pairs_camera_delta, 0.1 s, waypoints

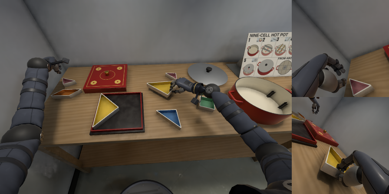R 165 -41 728, -38 31 87, -62 -78 1, 0, tips 15 39 124, 24 53 126, 6 54 125, -9 40 59, -21 40 54. L -534 -164 721, -19 34 92, 43 87 -24, 13, tips 15 -33 124, 24 -61 126, 7 -61 126, -10 -40 66, -22 -39 60. Base. Camera 559, 0 -67 -74

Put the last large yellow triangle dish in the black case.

R: position x=+0 y=-15 z=-18 rotation rx=+0.5 ry=-0.3 rz=+0.3 thumb thumb_x=+4 thumb_y=+23 thumb_z=-10 index index_x=-3 index_y=-12 index_z=-5 middle middle_x=-1 middle_y=-9 middle_z=-5 ring ring_x=+0 ring_y=+0 ring_z=-1 little little_x=+0 little_y=+0 little_z=-1 | L: position x=+1 y=+0 z=+0 rotation rx=-0.1 ry=-0.1 rz=+0.4 grip=-1 thumb thumb_x=+0 thumb_y=+0 thumb_z=+0 index index_x=+0 index_y=+1 index_z=-1 middle middle_x=+0 middle_y=+0 middle_z=+0 ring ring_x=+0 ring_y=+0 ring_z=+0 little little_x=+0 little_y=+0 little_z=+0 | base forward=+0 left=+0 turn_left=-0.1
